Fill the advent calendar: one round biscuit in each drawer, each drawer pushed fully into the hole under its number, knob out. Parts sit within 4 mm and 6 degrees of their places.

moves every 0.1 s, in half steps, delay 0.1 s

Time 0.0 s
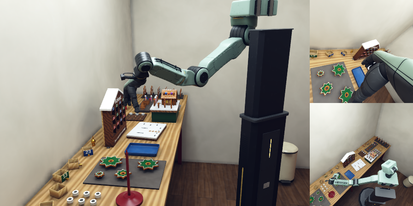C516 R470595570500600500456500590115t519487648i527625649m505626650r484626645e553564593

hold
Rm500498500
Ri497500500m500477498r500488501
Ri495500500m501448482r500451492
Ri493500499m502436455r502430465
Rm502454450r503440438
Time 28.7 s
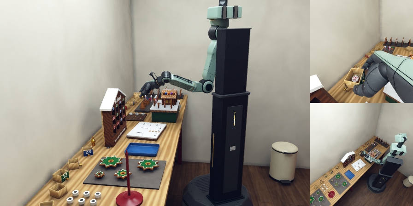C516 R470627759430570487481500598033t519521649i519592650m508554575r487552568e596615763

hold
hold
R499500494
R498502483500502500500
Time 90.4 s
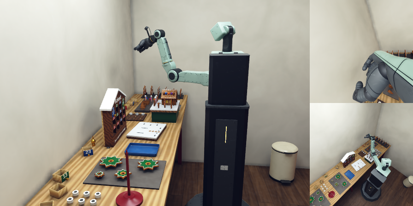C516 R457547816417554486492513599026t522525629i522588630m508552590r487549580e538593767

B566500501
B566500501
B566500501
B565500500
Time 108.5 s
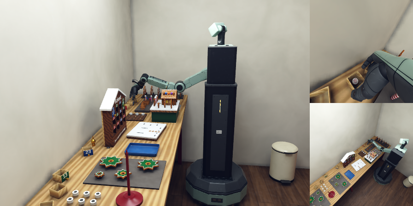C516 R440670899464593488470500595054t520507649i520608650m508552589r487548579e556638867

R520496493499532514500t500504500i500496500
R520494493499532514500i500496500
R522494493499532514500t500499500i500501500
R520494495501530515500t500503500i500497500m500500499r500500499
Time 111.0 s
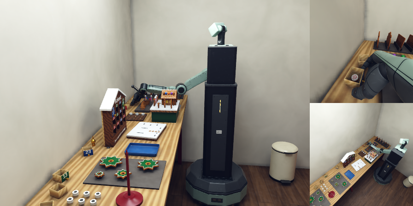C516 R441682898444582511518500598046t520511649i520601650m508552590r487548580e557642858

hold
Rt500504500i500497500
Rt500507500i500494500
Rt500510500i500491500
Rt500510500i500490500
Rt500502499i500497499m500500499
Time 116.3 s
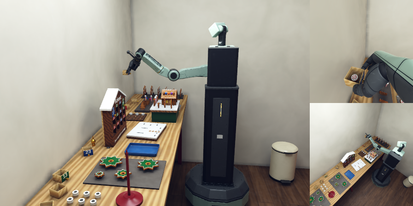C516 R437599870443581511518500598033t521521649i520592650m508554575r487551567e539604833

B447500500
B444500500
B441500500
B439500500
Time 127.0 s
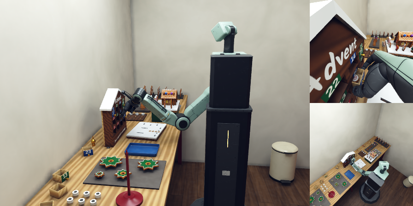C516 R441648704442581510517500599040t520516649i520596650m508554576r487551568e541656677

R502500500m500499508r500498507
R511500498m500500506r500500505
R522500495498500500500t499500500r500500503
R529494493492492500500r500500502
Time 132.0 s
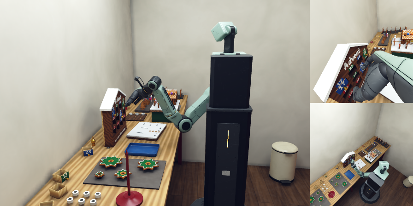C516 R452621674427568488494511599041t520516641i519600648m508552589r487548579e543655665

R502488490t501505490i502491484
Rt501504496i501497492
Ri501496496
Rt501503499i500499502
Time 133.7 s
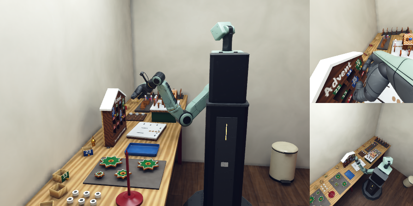C516 R457619702426566487493512599026t522525628i522588630m508552590r487548580e547654693

B554500500
B550500501
B544500501
B537500500
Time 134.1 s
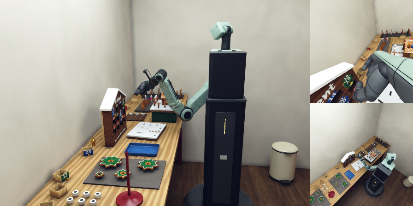C516 R461619727426566486493512599026t522525628i522588630m508552590r487548580e551654717

B528500500
B519500500
B509500500
hold
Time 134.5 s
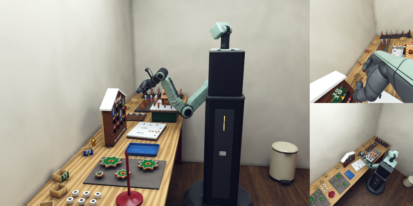C516 R464619740426566486493512599026t522525628i522588630m508552590r487548580e554654731

hold
R499480506499500504500 B500500500
R496458516498498510500
R495450519497498512500
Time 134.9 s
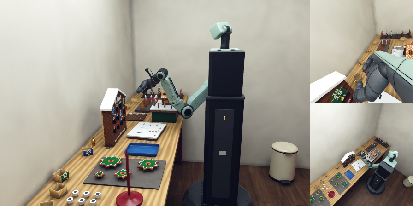C516 R463617740425565486492512599026t522525628i522588630m508552590r487548580e553653731

R494452517500498510500
R493452513500498510500
R494452515500500510500
R497446520499500512500
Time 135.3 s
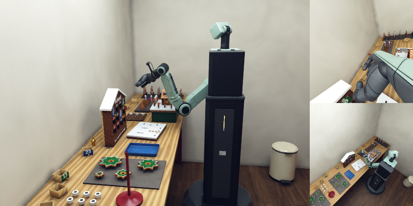C516 R462606744421559484490513599026t522525628i522588630m508552590r487548580e549649733

R498436524498498516500
R499422529500498518500
R500410533499498520500
R506406534501498521500
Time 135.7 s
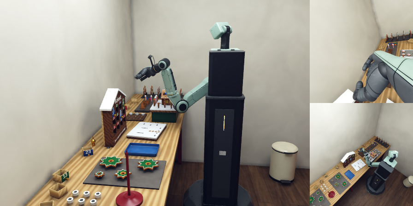C516 R461591749415549483488512598026t522525628i522588630m508552590r487548580e544644735

R509408537501498521500
R512408536501498521500
R516408537503498521500
R520410536505498522500
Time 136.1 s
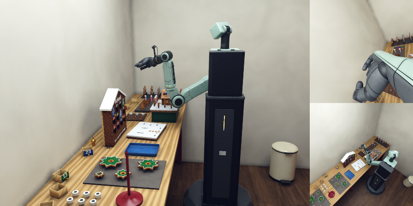C516 R462570757408535482484509598026t522525628i522588630m508552590r487548580e538635740

R524410537505498522500
R528410536505500522500
R533412535507500522500
R535414535507500522500
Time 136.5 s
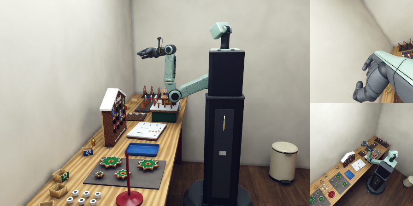C516 R467549765404521482482503598026t522525628i522588630m508552590r487548580e533626746

R537414536507500520500
R541414535509500521500
R545416534511500521500
R550418533512502519500
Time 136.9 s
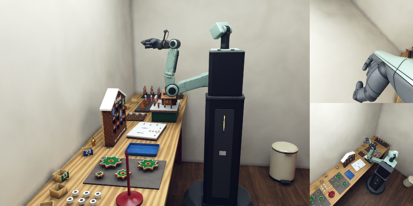C516 R475529773402506482482494598026t522525628i522588630m508552590r487548580e529617753

R552420531514502520500
R555422528516502520500
R557424528516504518500
R561426527516504518500
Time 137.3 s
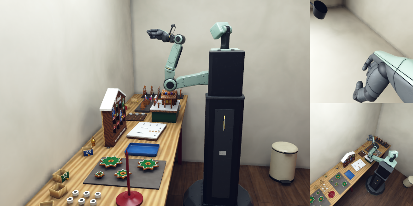C516 R487510780402494484485481597026t522525628i522588630m508552590r487548580e527607762

R560432523517504516500
R551444519515504514500
R542456514514504512500
R534466511512504509500
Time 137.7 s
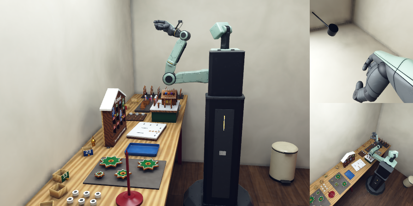C516 R500494786402484486492467594026t522525628i522588630m508552590r487548580e527598771

R529472507511502507500
R517484504
R506494501
R500500500
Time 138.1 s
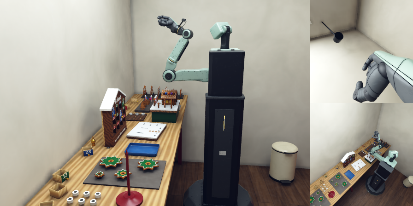C516 R506488788403480486495460591026t522525628i522588630m508552590r487548580e527594776

hold
hold
hold
R501500502
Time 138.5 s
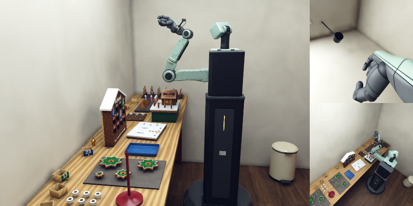C516 R506488788403480486495460592026t522525628i522588630m508552590r487548580e527594777

hold
hold
hold
R516488504506502501500
R529476507513504505500
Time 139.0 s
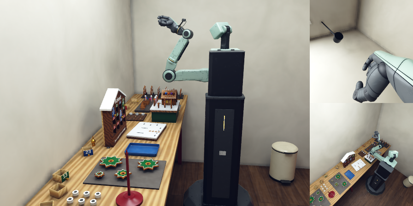C516 R506488788403480486495460591026t522525628i522588630m508552590r487548580e528594777

R538468511517506506500
R544464513519508505500
R548462514526510504500
R547466518531514501500
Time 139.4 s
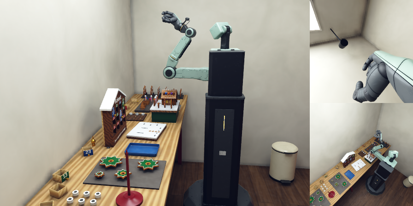C516 R515481790403478489502447585026t522525628i522588630m508552590r487548580e529589784

R537476524532514495500
R524488527531514491500
R507502531528516486500
R491514535525516481500
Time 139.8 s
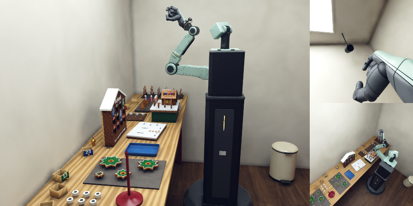C516 R522477796401485496508428569026t522525628i522588630m508552590r487548580e535584799

R479528544522514477500
R473540553519512474500
R467552560517512471500
R462560563514510468500
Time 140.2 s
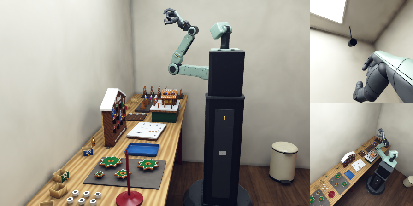C516 R517485807400504506500417555026t522525628i522588630m508552590r487548580e542586811

R462566563510510467500
R468568564510508467500
R473570568510508469500
R477572568507506471500
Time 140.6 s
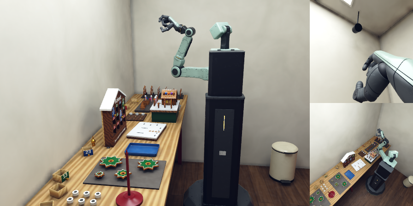C516 R509501822405527514482414548026t522525628i522588630m508552590r487548580e548594820

R479574567507506471500
R484576566507506471500
R489576563505504472500
R493578564505502472500
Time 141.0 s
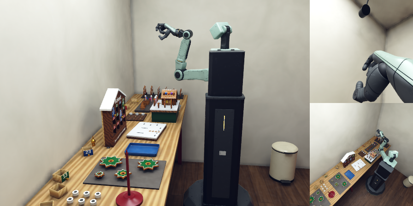C516 R505519837414547520465417544026t522525628i522588630m508552590r487548580e555602826

R497580563504502474500
R499582562502502476500
R502582558502502476500
R503580554502502476500
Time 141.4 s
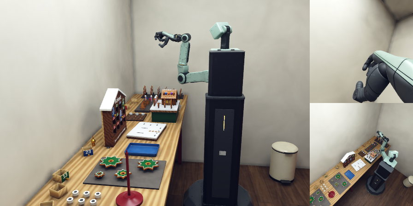C516 R504538852425562522450425543026t522525628i522588630m508552590r487548580e563611831

R506570545501502480500
R506558534499500485500
R505546528498500489500
R503534521500500492500
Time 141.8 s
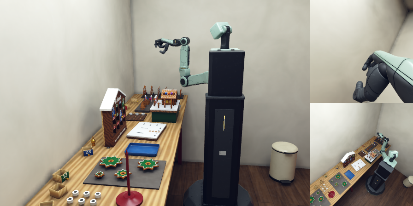C516 R506553861434572523441432543026t522525628i522588630m508552590r487548580e568618833

R502518511501500494500
hold
hold
hold
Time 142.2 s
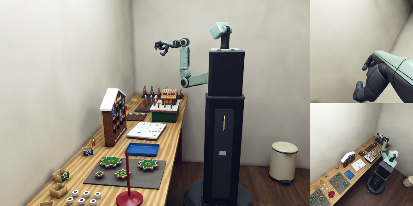C516 R506557863437574523438434543026t522525628i522588630m508552590r487548580e570620833

hold
hold
R500500498
hold
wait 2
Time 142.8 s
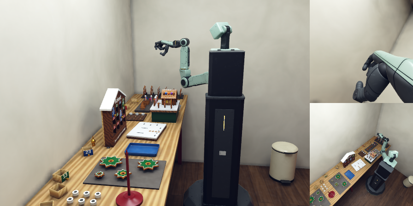C516 R506557863437574523438434543026t522525628i522588630m508552590r487548580e569620833

R502514509499500496500
R504532517498500493500
R506546524498500491500
R509556529499500487500
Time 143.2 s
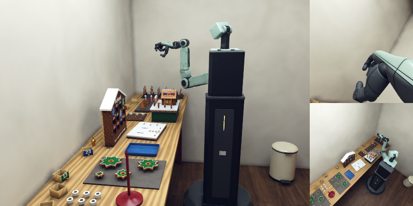C516 R507562865440576523436436543026t522525628i522588630m508552590r487548580e571622833

R512572534498500483500
R513586538498500481500
R517594539497498481500
R518596535496498483500
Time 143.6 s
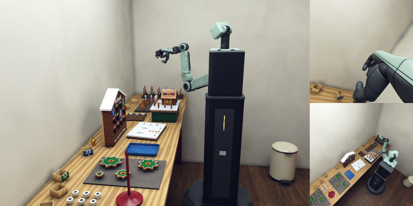C516 R510579873450584522428446544026t522525628i522588630m508552590r487548580e575629833

R519596531496500483500
R520596528494500482500
R521598524494500482500
R521600522494500482500
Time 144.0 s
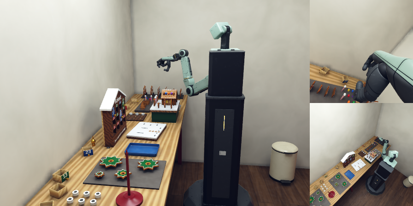C516 R515601880461591518421458545026t522525628i522588630m508552590r487548580e581639831

R522600518494500482500
R525600514494500482500
R526600511494498484500
R527600507494498484500
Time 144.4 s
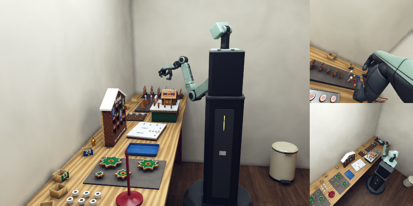C516 R521625884474596513416471546026t522525628i522588630m508552590r487548580e586649826

R530598505494498484500
R531598501494498484500
R532598497494498484500
R534598494492496484500
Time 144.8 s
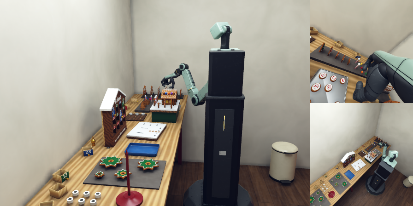C516 R528647884485599508413484546026t522525628i522588630m508552590r487548580e592658820

R535598490492496484500
R534594488493496486500
R530576489495496488500
R523558491496498491500
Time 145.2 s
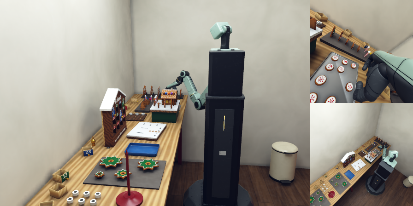C516 R536669882497600502410496544026t522525628i522588630m508552590r487548580e597666814

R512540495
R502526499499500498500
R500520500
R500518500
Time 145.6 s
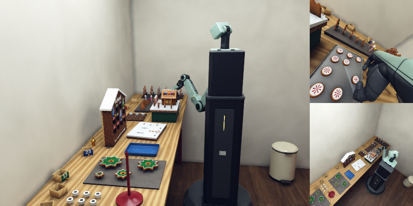C516 R539677881500600500410500543026t522525628i522588630m508552590r487548580e600669810

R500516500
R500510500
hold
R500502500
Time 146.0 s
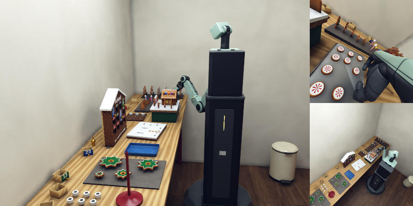C516 R539680881500600500410500543026t522525628i522588630m508552590r487548580e600670809

hold
hold
R492492498
R482484498
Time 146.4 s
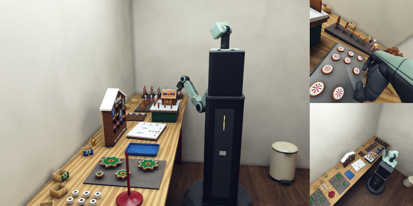C516 R538680881500600500410500543026t522525628i522588630m508552590r487548580e600671809

R474474498
R470470497
R476490496
R488516497
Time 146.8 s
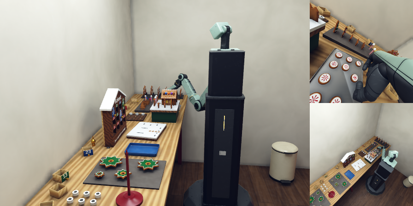C516 R532675880500600500410500543026t522525628i522588630m508552590r487548580e597668811

R496526501
R500524502
R500514498
hold
